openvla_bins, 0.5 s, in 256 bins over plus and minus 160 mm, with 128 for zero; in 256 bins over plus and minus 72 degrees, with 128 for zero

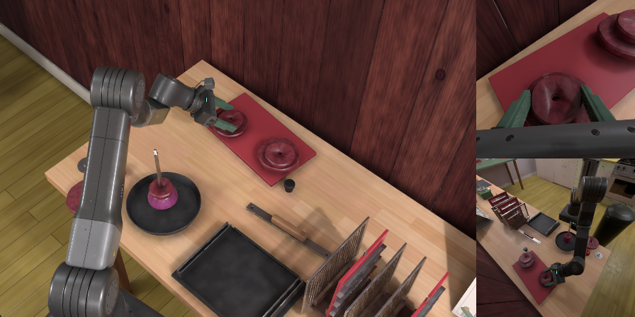R -24 -119 1833, 76 31 57, 13 79 -61, 70. Base. Camera 1420, 0 -61 -79

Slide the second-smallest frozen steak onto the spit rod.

124 114 100 128 128 128 141 128 128 128
